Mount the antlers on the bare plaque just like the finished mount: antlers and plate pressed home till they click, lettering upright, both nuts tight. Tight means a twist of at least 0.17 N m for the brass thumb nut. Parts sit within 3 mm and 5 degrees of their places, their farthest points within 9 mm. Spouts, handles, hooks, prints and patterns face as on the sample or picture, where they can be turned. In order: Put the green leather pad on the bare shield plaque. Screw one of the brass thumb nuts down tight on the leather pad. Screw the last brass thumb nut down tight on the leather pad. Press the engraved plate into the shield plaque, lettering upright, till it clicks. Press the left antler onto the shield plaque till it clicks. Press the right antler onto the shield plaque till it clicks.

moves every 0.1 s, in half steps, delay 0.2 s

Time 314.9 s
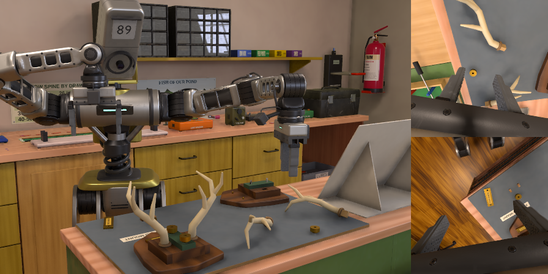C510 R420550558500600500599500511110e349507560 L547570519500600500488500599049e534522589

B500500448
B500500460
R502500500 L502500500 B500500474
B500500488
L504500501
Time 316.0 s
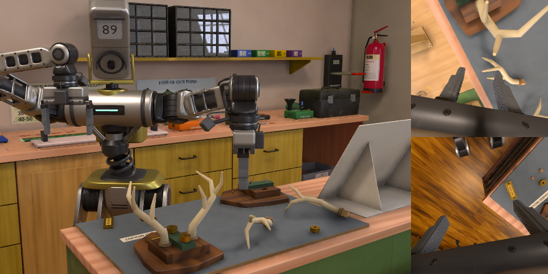C510 R405550559500600500600500492110e336507575 L522570498500600500507500600049e523522570

E514504
E542511
E573518
E595524
E596524
E577519
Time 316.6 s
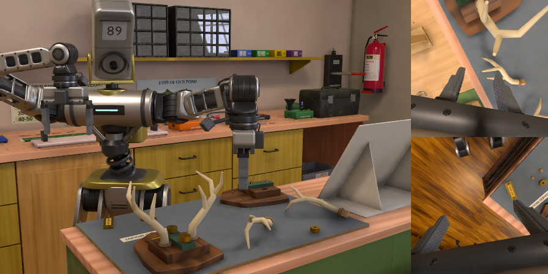C510 R405550559500600500600500492110e336507575 L522570498500600500507500600049e523522570

hold
hold
hold
hold
hold
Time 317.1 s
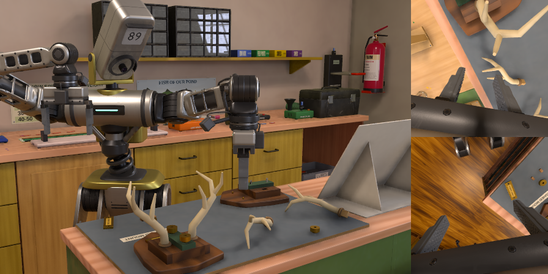C510 R405550559500600500600500492110e336507575 L522570498500600500507500600049e523522570

hold
hold
L518508510500488500494
L538518523500470500500
L563528537500446500500
L579534546500426500500
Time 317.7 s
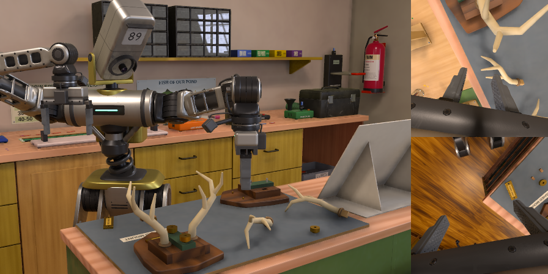C510 R405550559500600500600500492110e336507575 L528572502500600500491500600043e526523573

L584536547500416500500
L579534546499412502500
L575532545499410502500
L574532543500410500500
L575534545500412500500
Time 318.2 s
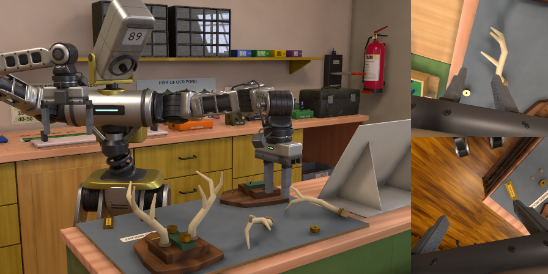C510 R405550559500600500600500492110e336507575 L548581513500600499427500568043e538528585

L578536545502412501500
L582540549502414501500
L579544546500422500500e514512520
L550548531500450500500
L516542509498478499500
